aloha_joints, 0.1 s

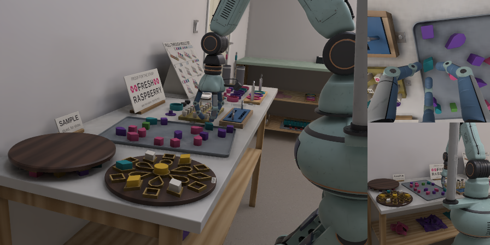R joints 2 24 124 1 24 -71, 380 -12 53, 0 0 -100, 37 93 0, 34, tips 0 -25 146, 22 13 146, -22 13 147. Torso joints 280. Base. Camera -58 1112 365, 41 -87 -27, -89 -44 5
[0.033, 0.424, 2.166, 0.019, 0.423, -1.242, 0.24, 0.000, -0.025, 0.146, 0.022, 0.013, 0.146, -0.022, 0.013, 0.147, 0.280, 0.000, 0.000, 0.000]

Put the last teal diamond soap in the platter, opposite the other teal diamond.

[0.031, 0.428, 2.167, 0.016, 0.417, -1.238, 0.24, 0.000, -0.025, 0.146, 0.022, 0.013, 0.146, -0.022, 0.013, 0.147, 0.280, 0.000, 0.000, 0.000]
